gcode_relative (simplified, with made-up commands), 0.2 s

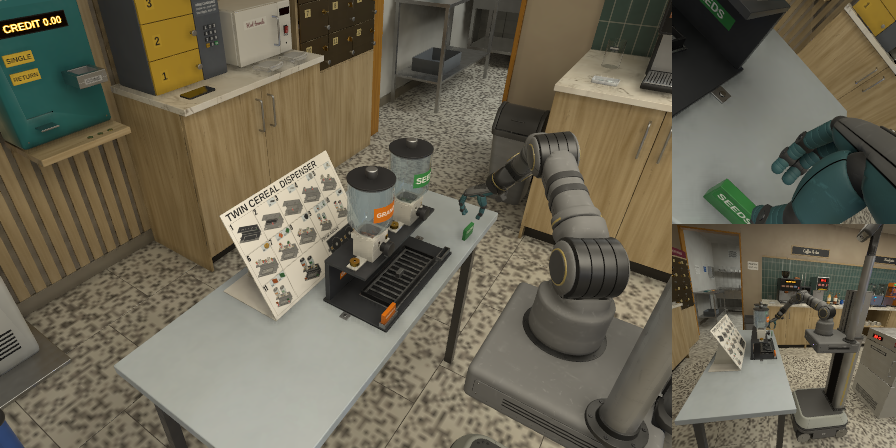R 415 -438 87, 0 0 -100, 100 -5 0, 30, tips 12 18 105, 18 60 105, 3 61 106. Base. Camera 36 762 887, 49 -66 -57, -81 -59 -1

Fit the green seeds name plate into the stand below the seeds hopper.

G91 G1 X0.0 Y-1.0 Z-16.1 A0.0 B0.0 C0.0 S29.6
